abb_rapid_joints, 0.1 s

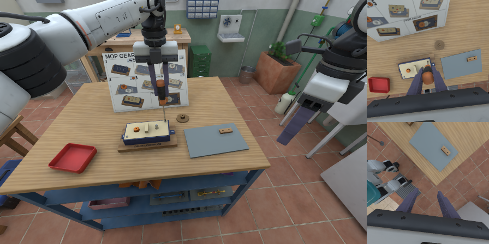R joints 100 58 -79 110 -78 107 9, 410 -270 1089, 0 0 -100, 72 -70 0, 64. L joints 102 6 -91 40 -83 100 -139, 608 101 1081, 0 0 -100, 11 -99 0, 29. Torso joints 398. Camera 152 3 1370, 71 2 -70, 3 -100 0
T_ROB_R: MoveAbsJ [100.3,57.7,-79.0,110.1,-77.7,106.6,8.9], vmax, fine, tool0;
T_ROB_R: g_MoveTo 64.2;
T_ROB_L: MoveAbsJ [102.1,5.8,-90.6,39.8,-82.7,99.6,-139.0], vmax, fine, tool0;
T_ROB_L: g_MoveTo 28.8;
Set_torso [398.2];

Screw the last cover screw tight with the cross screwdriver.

T_ROB_L: MoveAbsJ [102.4,5.7,-91.1,39.6,-82.2,99.6,-112.3], vmax, fine, tool0;
T_ROB_L: g_MoveTo 0.2;
